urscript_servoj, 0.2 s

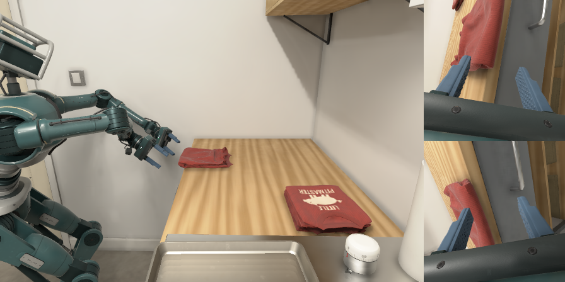R joints 93 -5 -116 84 -129 98 34, 537 -13 853, 68 -47 -57, -51 26 -82, 63. L joints 93 36 -128 71 32 33 -17, 630 118 859, 43 -84 -34, -38 17 -91, 64. Torso joints 314. Base. Camera 342 -1176 1329, 34 89 -32, 93 -36 -1
servoj([1.6282, -0.0814, -2.0191, 1.4599, -2.2478, 1.7047, 0.5941]) # right
rq_move(109) # right
servoj([1.6224, 0.6301, -2.2420, 1.2393, 0.5629, 0.5750, -0.2925]) # left
rq_move(107) # left
set_torso([0.314])
set_base([0.000, 0.000, 0.0000])

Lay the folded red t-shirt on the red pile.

servoj([1.6197, -0.1337, -2.0721, 1.3770, -2.2972, 1.7192, 0.5946]) # right
rq_move(105) # right
servoj([1.6219, 0.6272, -2.2417, 1.2360, 0.5628, 0.5753, -0.2910]) # left
rq_move(104) # left
